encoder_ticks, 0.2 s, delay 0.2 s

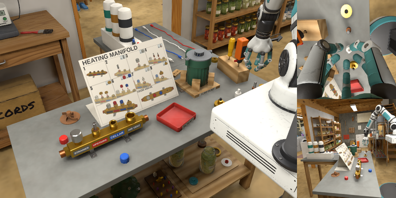R joints 42 35 110 1 31 -156, 451 -342 161, 6 -4 -100, -39 92 -6, 33, tips 0 -25 146, 24 -8 147, 15 20 147, -14 20 147, -24 -8 147. Torso joints 783. Base. Camera -231 634 783, 70 -41 -59, -53 -85 -4
2521,2442,3297,2064,2403,272,33,0,-25,146,24,-8,147,15,20,147,-14,20,147,-24,-8,147,783,0,0,2048

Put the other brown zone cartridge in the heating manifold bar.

2545,2538,3208,2053,2443,204,33,0,-25,146,24,-7,147,15,20,147,-14,20,147,-24,-7,147,783,0,0,2048
